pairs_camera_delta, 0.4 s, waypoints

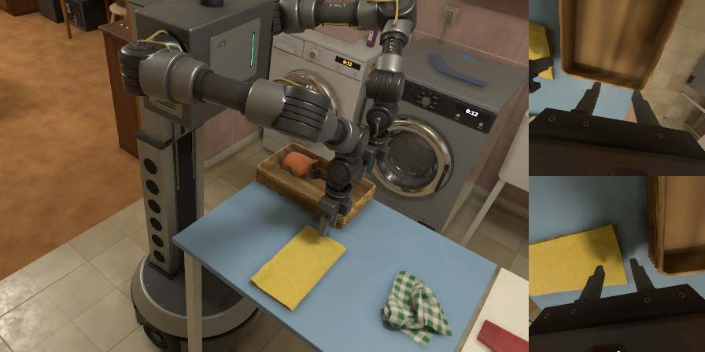R 176 145 1214, -13 81 58, 60 -40 69, 46. L 297 -5 1284, -8 78 63, 61 -46 65, 56. Base. Camera 903, 9 -78 -62

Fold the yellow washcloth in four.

R: position x=-5 y=+29 z=+21 | L: position x=+0 y=+0 z=+0 | base forward=+0 left=+0 turn_left=+0.0
